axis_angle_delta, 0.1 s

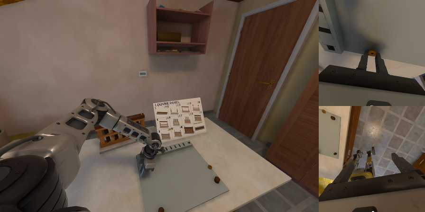R 320 -220 411, 0 0 -100, 0 -100 0, 110. L 339 360 25, -29 18 -94, -53 -85 0, 21. Base. Head 39 25. Camera 112 58 584, 70 57 -42, 63 -78 0

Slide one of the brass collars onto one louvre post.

left position: 0.0 0.0 0.4; gripper: 1.5
base: 0.0 0.0 0.0
